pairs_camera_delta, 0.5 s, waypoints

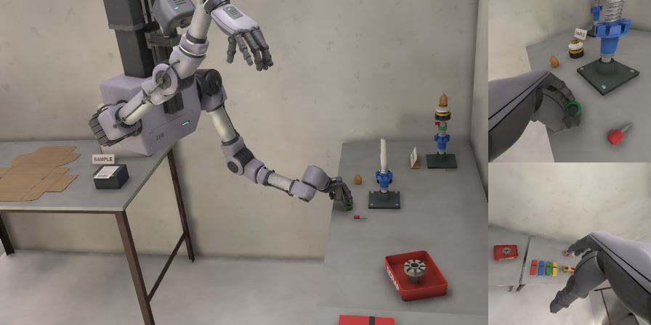R 10 -246 1332, 13 89 44, 76 20 -62, 96, tips 15 -12 123, 26 105 124, 5 106 125, -16 106 122, -40 102 103. L 405 164 2166, 49 84 24, -38 45 -81, 29, tips 15 -24 124, 22 -69 126, 5 -68 125, -11 -40 63, -27 -38 56. Base. Camera 1912, -13 -89 -44

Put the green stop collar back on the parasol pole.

R: position x=+0 y=+0 z=+0 | L: position x=+1 y=-58 z=-35 rotation rx=+0.9 ry=+5.9 rz=+3.4 grip=-15 thumb thumb_x=+0 thumb_y=-6 thumb_z=-1 index index_x=+0 index_y=+5 index_z=-1 middle middle_x=+0 middle_y=+2 middle_z=-1 ring ring_x=+0 ring_y=-1 ring_z=-3 little little_x=+0 little_y=+0 little_z=-1 | base forward=+0 left=+0 turn_left=+0.0
